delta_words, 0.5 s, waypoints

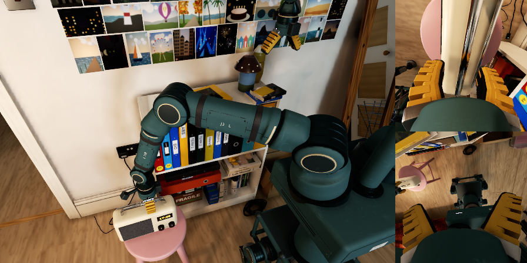R 299 297 835, 0 100 0, 95 0 30, 87. L -200 825 557, 0 100 0, -32 0 95, 51. Camera 1459, 0 63 78, 100 0 0

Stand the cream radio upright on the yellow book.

R right 0 L left 5 down 13 near 2 tipaway 0 close 40
